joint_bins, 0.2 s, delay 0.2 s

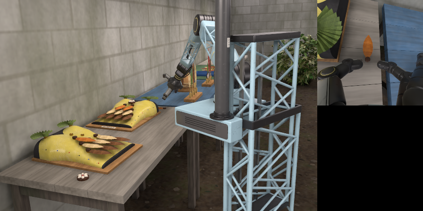R joints 32 59 7 73 43 28 -7, 945 -339 894, 57 16 -81, 48 -86 17, 36, tips 0 -31 158, 30 124 157, 0 29 160, -30 125 157. Torso joints 531. Base. Camera -791 1042 1399, 77 -58 -25, -61 -79 -4

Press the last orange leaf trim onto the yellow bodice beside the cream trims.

128 128 128 128 128 128 128 60 128 128 128 128 128 128 128 128 128 128 128 128 128 128 128 128
